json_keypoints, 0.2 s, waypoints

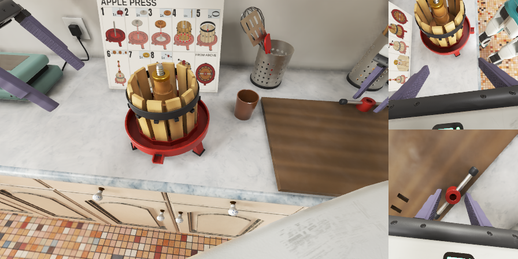R 376 -711 47, -1 0 -100, 100 9 -1, 61. L 530 130 219, -15 -48 -86, -96 29 0, 128. Base. Head -19 51. Camera 142 -25 448, 60 -20 -78, -33 -95 0
{"right": {"points": [376.8, -711.1, 167.2, 336.0, -714.4, 47.4, 416.2, -707.1, 47.0]}, "left": {"points": [547.9, 187.7, 322.2, 459.2, 151.6, 218.7, 600.6, 108.2, 218.4]}, "base": [0.0, 0.0, 0.000], "head": [-0.331, 0.888]}

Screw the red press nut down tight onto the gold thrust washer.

{"right": {"points": [376.8, -710.0, 161.2, 336.3, -713.5, 41.3, 416.5, -706.1, 41.0]}, "left": {"points": [547.7, 188.1, 322.3, 459.1, 152.0, 218.7, 600.4, 108.6, 218.5]}, "head": [-0.334, 0.889]}
